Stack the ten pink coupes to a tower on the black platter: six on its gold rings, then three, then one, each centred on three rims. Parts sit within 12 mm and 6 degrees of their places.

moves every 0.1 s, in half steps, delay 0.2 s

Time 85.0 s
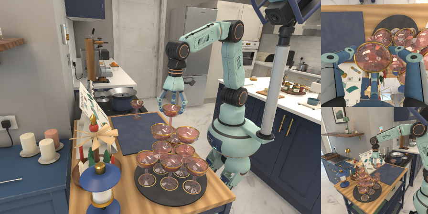C523 R520583440499600501484501401078t500448646i539521646m460522646e585502494

R509502453
R505502470
hold
hold
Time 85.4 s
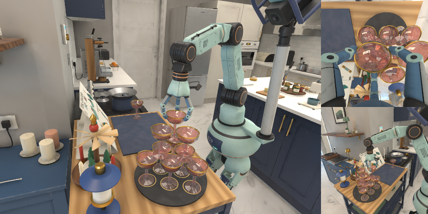C523 R523583427499600501485501401078t500448646i539521646m460522646e583504488

hold
hold
hold
R501508494
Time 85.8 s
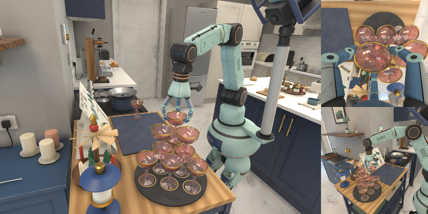C523 R523584426500600500485500401078t500448646i539521646m460522646e583504488

R500516490
R500518490
R499518494
R500514498
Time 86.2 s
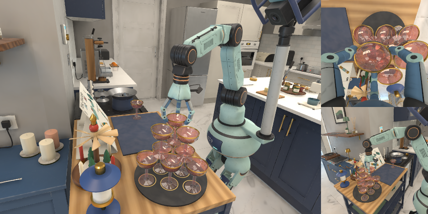C523 R523586424500600500485500401078t500448646i539521646m460522646e582505487

R502508500
hold
R500500500
hold
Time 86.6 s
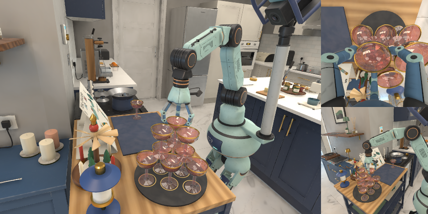C523 R523589424500600500485500401078t500448646i539521646m460522646e582505486

hold
Rt500504500i493498499m507497499
Rt500499500i500500501m500500501
Rt500498500i502501500m498501500
Rt500496500i504502500m497502500
hold
Rt500498500m498501500
Rt500502500i504502500m497502500
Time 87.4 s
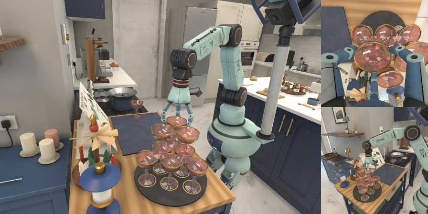C523 R523589424499600500485500401084t500446646i542523647m457524647e582505486

Ri503503500
R500490500
R500472500m499501500
R494460517
R479458544
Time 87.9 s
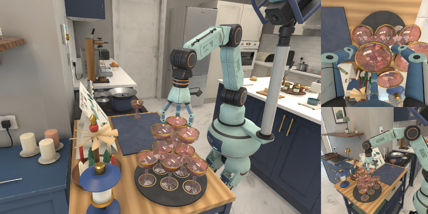C523 R523587424500600500485500401089t500447646i546526646m454526647e582505487

R468470572
R460486589
R458500595
R458508597
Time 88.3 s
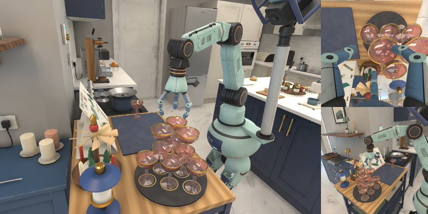C523 R518579436500600500485500401089t500447646i546526646m454526647e584502494

R458512597
R458516595
R458520595
R457522592
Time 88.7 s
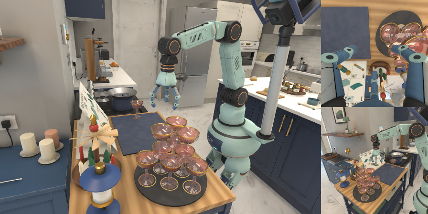C523 R509581457500600499485499401089t500447646i546526646m454526647e583501500

R458526595
R458528595
R459528593
R460528589
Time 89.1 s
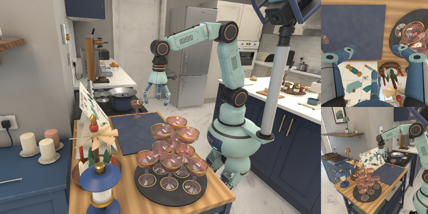C523 R499587478500600499485499401089t500447646i546526646m454526647e579502504

R460530589
R459532593
R459534593
R459534591
